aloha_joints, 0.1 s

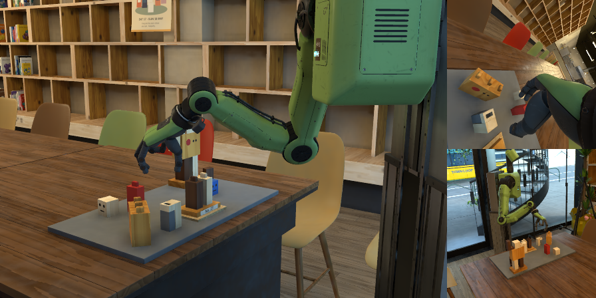R joints -3 27 129 -92 10, 429 -322 172, -3 -36 -93, 99 -12 1, 62, tips 15 8 124, 23 85 125, 6 86 125, -10 40 66. Torso joints 711. Base. Camera 380 850 470, -9 -97 -21, -100 9 0
[-0.049, 0.472, 2.258, -1.604, 0.167, 0.65, 0.015, 0.008, 0.124, 0.023, 0.085, 0.125, 0.006, 0.086, 0.125, -0.010, 0.040, 0.066, 0.711, 0.000, 0.000, 0.000]

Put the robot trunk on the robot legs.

[-0.034, 0.356, 2.210, -1.478, -0.001, 0.65, 0.015, 0.007, 0.124, 0.023, 0.086, 0.125, 0.006, 0.085, 0.125, -0.010, 0.040, 0.066, 0.711, 0.000, 0.000, 0.000]
